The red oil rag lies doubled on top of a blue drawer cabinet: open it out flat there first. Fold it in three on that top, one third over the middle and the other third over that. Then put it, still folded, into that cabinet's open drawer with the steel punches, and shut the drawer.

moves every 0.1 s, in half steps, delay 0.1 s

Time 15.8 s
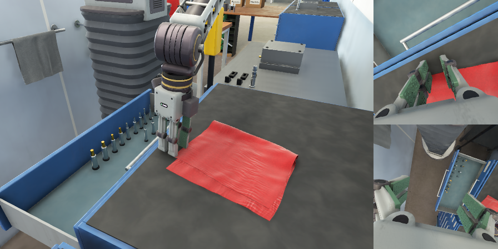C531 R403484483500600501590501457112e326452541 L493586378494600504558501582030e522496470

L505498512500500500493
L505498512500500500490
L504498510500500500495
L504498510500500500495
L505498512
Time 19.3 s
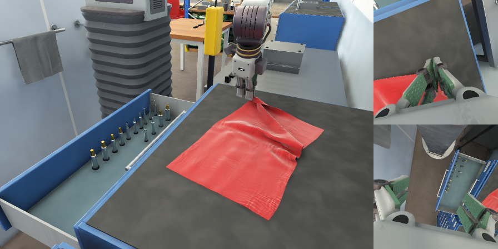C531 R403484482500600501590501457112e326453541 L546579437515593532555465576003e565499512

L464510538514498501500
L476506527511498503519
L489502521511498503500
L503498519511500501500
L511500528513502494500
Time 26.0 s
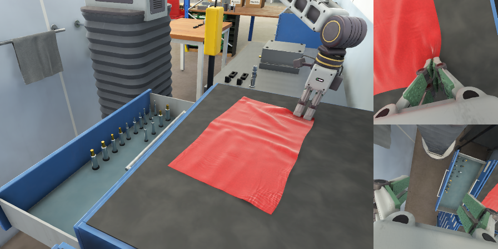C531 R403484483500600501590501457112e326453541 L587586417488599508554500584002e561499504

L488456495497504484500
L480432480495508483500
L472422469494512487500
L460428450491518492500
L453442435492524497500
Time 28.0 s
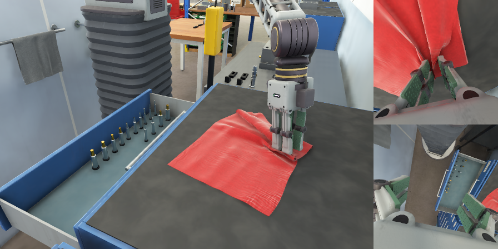C531 R403484483500600501590501457112e326452541 L559582375509597478587503549022e546500486

L503442548519488512504
L508462581529480520500
L505486605534472526506
L505500616538468528500
L503502618538470528500
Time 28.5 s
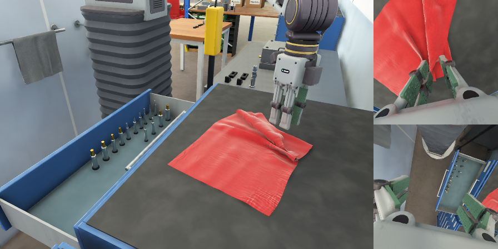C531 R403484483500600501590501457112e326452541 L559572389496600497579505561028e551497490

L502506611534474526500
L503512602527478521500
L501520591519484512500
L503528578511492506500
L502528562
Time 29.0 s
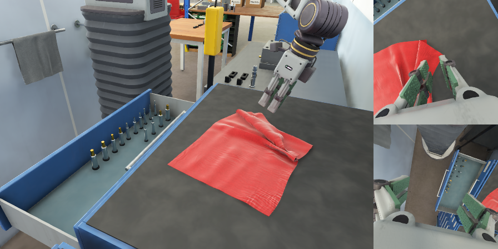C531 R403484482500600501590501457112e326452541 L560576415475595519564501577028e560497503

L503522548503498503500
L500510527
L499502511
hold
hold
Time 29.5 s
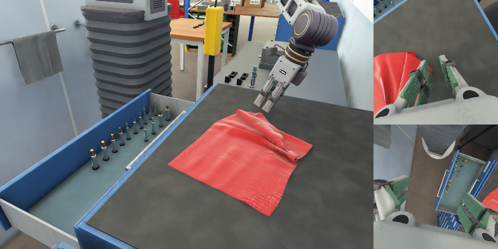C531 R403484483500600501590501457112e326452541 L561581425473594521562500578028e564497509

hold
hold
L503484492496502496500
L506470476489504491496
L508462458484508485500
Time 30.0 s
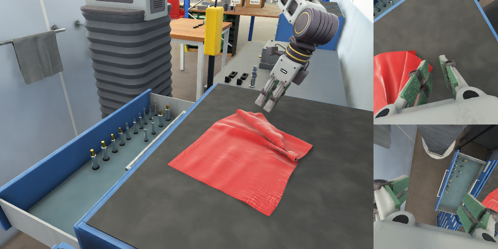C531 R403484483500600501590501457112e326452541 L561579423475595520563500578028e564497509

L513462445481510482494
L515472430479510479500
L519486419477510477500
L519494413479512476497
L521496412479512476494
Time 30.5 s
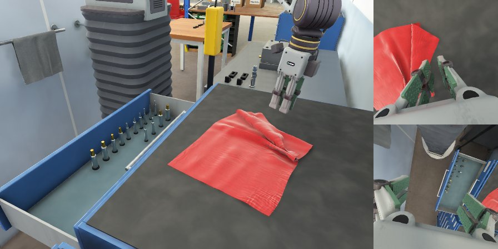C531 R403484483500600501590501457112e326452541 L566573405493600504570502571018e561497504

L520498415477510477500
L520500418477510477500
L517510429483510481500
L512520444487506485500
L508530464492504491500
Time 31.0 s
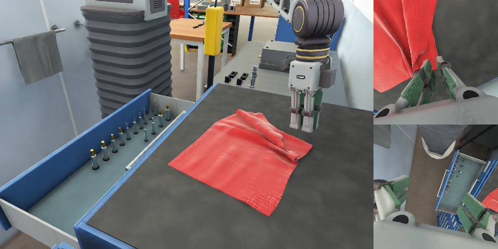C531 R403484483500600501590501457112e326452541 L571575383511599487577500564014e551499491

L504532478496502496500
L502530487
L500524492
L499512499
hold
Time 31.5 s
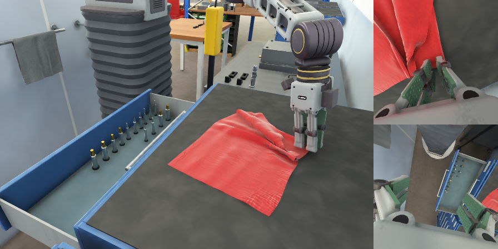C531 R403484482500600501590501457112e326452541 L573584377513598485577499564014e542504483

hold
hold
hold
hold
L498496504
L498498504
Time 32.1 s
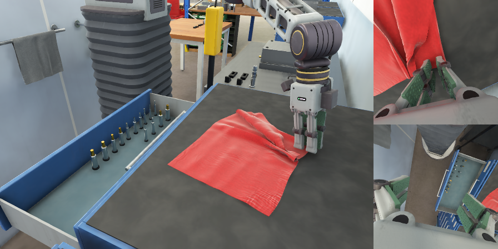C531 R403484483500600501590501457112e326452541 L572584377513598484577500564014e542505483

L498500504
L500500506
L504500513499496499500
L510500526499488499500
L516502536499484501500
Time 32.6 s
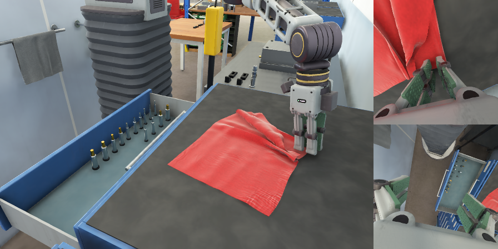C531 R403484482500600501590501457112e326452541 L573585377514598484577500564014e542505483

L519504539499482501500
L522504542500480500500
L519504542500480500500
L517504543500480500500
L515504543500480500500
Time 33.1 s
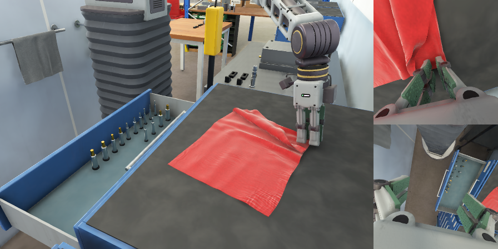C531 R403484483500600501590501457112e326452541 L578585386516598486565501576014e551503491

L515504543501480499500
L513504539501482499497
L510504529500488500509
L505504517
hold
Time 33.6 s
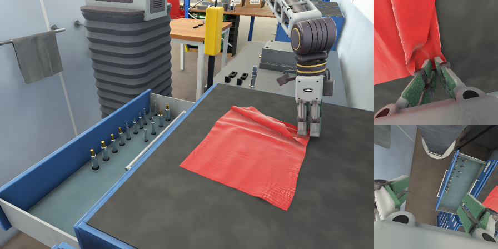C531 R403484483500600501590501457112e326452541 L581585395518598488552501586012e557500498

L498504504501500499500
hold
hold
hold
L498484504
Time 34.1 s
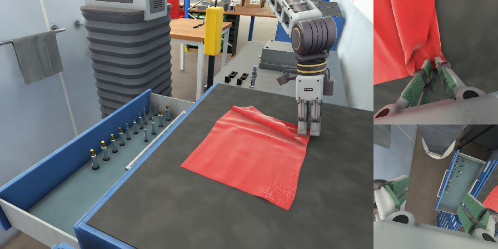C531 R403484483500600501590501457112e326452541 L581585395518598488551501586013e557500499

L497472503503502500509
L488470495504512504500
L475474487508522509519
L470482481508528512500
L471490480508528512507
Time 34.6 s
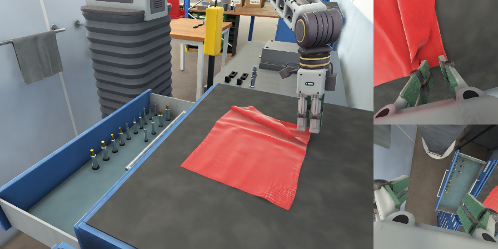C531 R403484483499600501590501457112e326452541 L579581394514599491558500581031e556500497

L477496486508524509500
L482498489507518507500
L489496497
hold
L500494506
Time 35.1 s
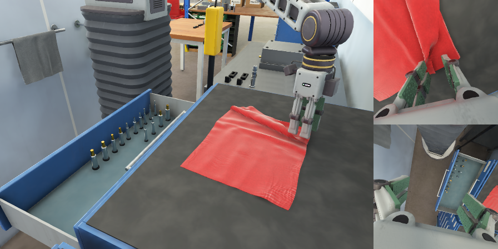C531 R403484482500600501590501457112e326452541 L574580389504600495572500569038e549502490

hold
hold
hold
L492502497500500500493
L489506491500500500491
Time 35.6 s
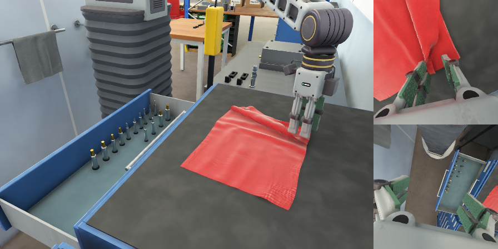C531 R403484483500600501590501457112e326452541 L574580389504600495572500569038e550502490

L489510491
L492514497
L496514501
L498512504499500499495
L498504504
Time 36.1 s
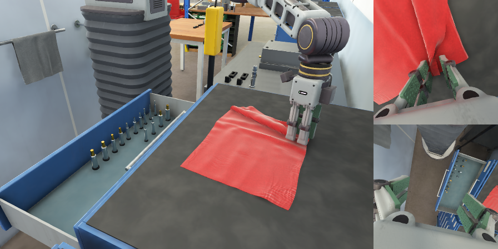C531 R403484482500600501590501457112e326452541 L572584387504600495572500569029e546505486

L494498503500500500494
L492494500
L490496498500500500493
L493496498
L494496500499500499497
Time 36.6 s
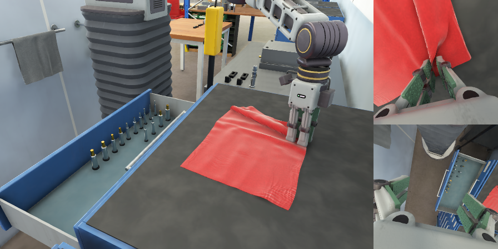C531 R403484483500600501590501457112e326452541 L571586386504600495572500569011e544505485

L493494501
L493496501
L496496501
L493496501
L494496503
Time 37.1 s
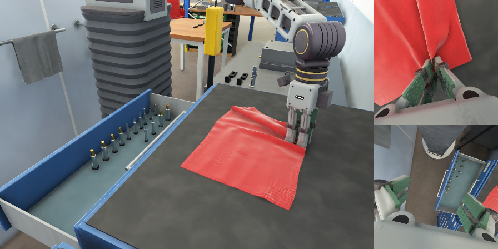C531 R403484483500600501590501457112e326452541 L570586385505600495572500569008e543506484

hold
hold
hold
hold
L501482510
L505470517
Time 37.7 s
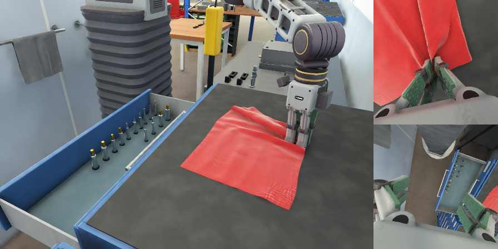C531 R403484482500600501590501457112e326452541 L570586384505600495572500569008e543506484

L509462522
L507462523
L507464520
L506468516
L502480511
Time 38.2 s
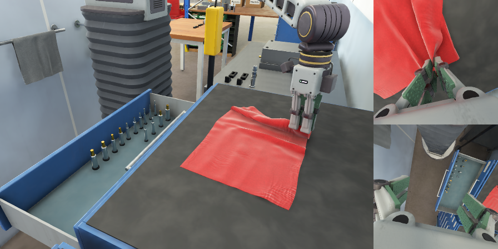C531 R403484483500600501590501457112e326452541 L572577389505600495572500569008e550502490

L498492507501500501500
L498496504
hold
hold
hold
L503482516501498501500
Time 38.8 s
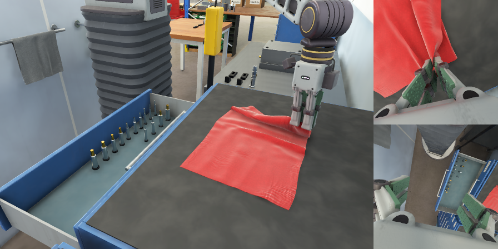C531 R403484482500600501590501457112e326452541 L572576389504600495572500569008e551501491

L511468528503496503500
L519458537503494503500
L520456541504492504500
L522458545504492504500
L520464546503492503500
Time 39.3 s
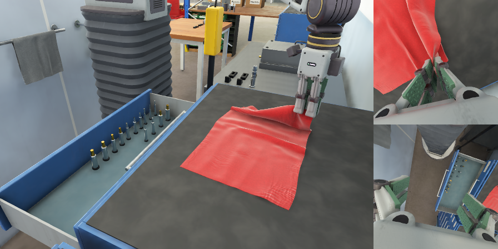C531 R403484483500600501590501457112e326452541 L576569395502600498569500572008e555498496

L519470548503490503500
L517474546501490501500
L516478542501492501500
L512482535501494501500
L507488520
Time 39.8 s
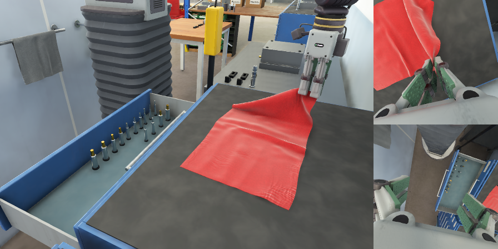C531 R403484482500600501590501457112e326452541 L581562407501600499563500578008e563495507

L502494509
hold
hold
hold
hold
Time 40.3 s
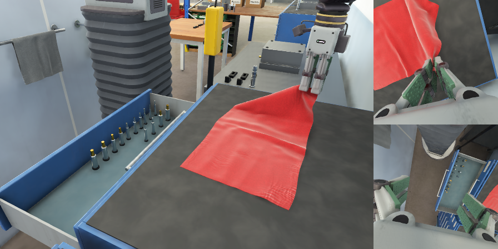C531 R403484482500600501590501457112e326452541 L582561409500600500562500578008e564495509

hold
hold
L492482494500502500500
L487470482500504500500
L480466472499508499500
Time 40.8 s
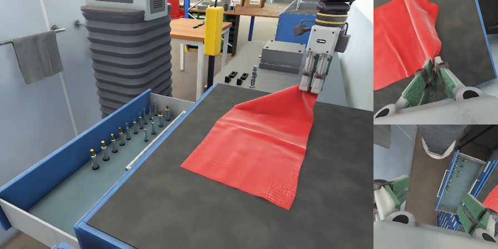C531 R403484483500600501590501457112e325452541 L582560408500600500562500578008e563495508

L475468463497510497500
L471480459497512497500
L470492457496512498500
L471502456495514497500
L473508457493514495500e470504460
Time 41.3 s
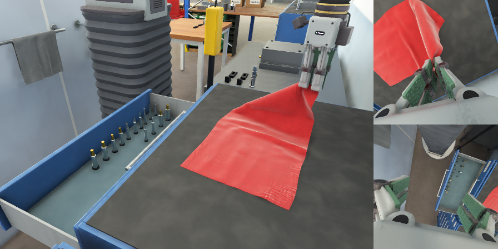C531 R403484482500600501590501457112e325452541 L576555398501600498569500572008e558496499

L474514459492512497500e471502464
L475516463492512497500
L478520466490512495500
L479520468489512497500
L482518473490510498500
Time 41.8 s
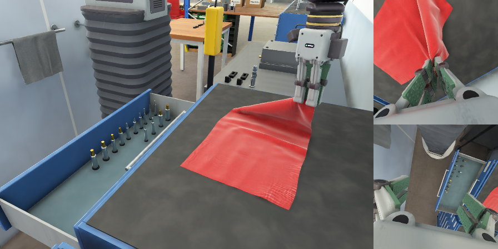C531 R403484482500600501590501457112e325452541 L569560386504600491578502563008e552497492

L486514481493508498500
L492506491
L496498498499502499500
L498494504
hold
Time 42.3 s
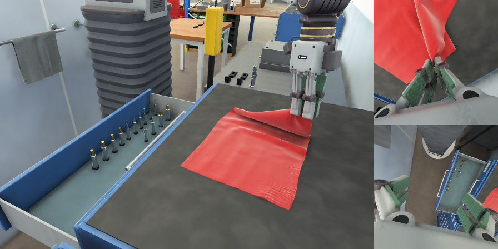C531 R403484482500600501590501457112e325452541 L567564381505599486581504558008e549499489

hold
hold
hold
hold
L493514495496502498500
L490532485493504495500
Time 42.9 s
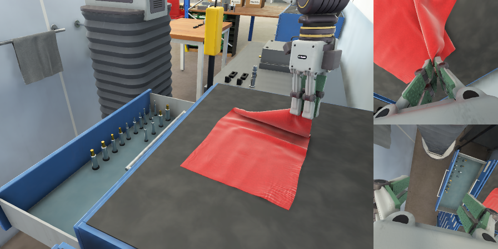C531 R403484482500600501590501457112e325452541 L567564380505599486581504558008e550499489

L488544481492504494500
L488546481492504494500
L489544488492504494500
L493542493492504494500
L496536498492504497500
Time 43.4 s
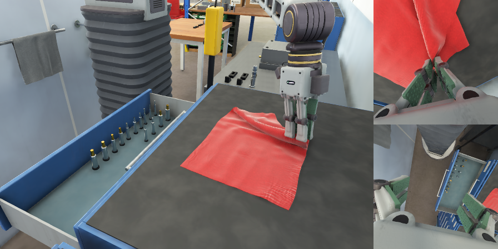C531 R403484482500600501590501457112e325452541 L564577375509597479584504555008e547502487

L494528500493502498513
L495514497493500498500
L492500494494500500511
L491482492497500500500
L492466494502500496500
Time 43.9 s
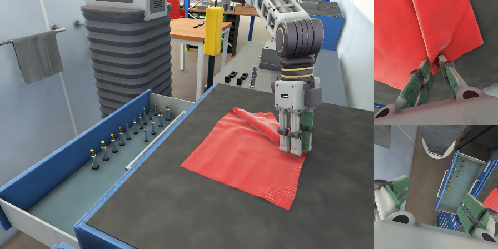C531 R403484483500600501590501457112e325452541 L563582373510596474584505553024e547504487

L494446508509500492500
L497436527516498494500
L499452562522500504500
L496480595529502514504
L499496613531502520500
